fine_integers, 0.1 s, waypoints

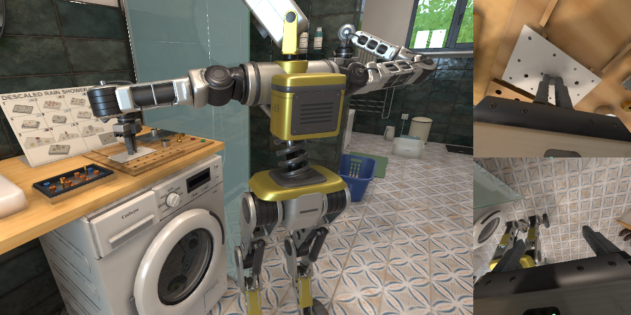R 241 -329 1130, 0 0 -100, 0 -100 0, 110. L 331 533 919, 0 0 -100, 87 -48 0, 13. Base. Camera -689 356 1257, 90 -23 -37, -25 -97 -2
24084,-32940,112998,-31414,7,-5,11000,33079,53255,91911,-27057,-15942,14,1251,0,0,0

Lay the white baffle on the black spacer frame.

24170,-32834,113022,-31415,6,-5,11000,33079,53255,92561,-26956,-16152,-12,0,38,5,-3
